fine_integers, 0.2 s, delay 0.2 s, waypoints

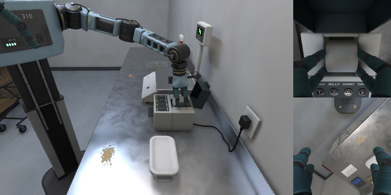R 443 -93 1349, 0 0 -100, 0 100 0, 112, tips 19 -66 131, 19 66 131, -19 66 131, -19 -66 131. L 590 446 1029, 8 8 -99, 70 -71 0, 53, tips 19 33 131, 19 -35 131, -19 -35 131, -19 34 131. Camera 953 -109 1440, -62 58 -52, 69 72 -1
44257,-9300,134855,-10,-31402,28,11170,1857,-6586,13115,1857,6571,13121,-1857,6570,13121,-1857,-6570,13121,59042,44625,102860,-28641,-11783,-1597,5259,1858,3337,13068,1857,-3543,13105,-1857,-3507,13096,-1857,3389,13090

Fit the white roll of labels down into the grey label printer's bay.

44258,-9364,134844,-9,-31410,13,11170,1858,-6583,13117,1857,6567,13123,-1857,6567,13123,-1857,-6567,13123,58987,44677,103831,-28702,-11814,-1469,5507,1858,3557,13063,1857,-3757,13104,-1857,-3723,13095,-1857,3599,13091
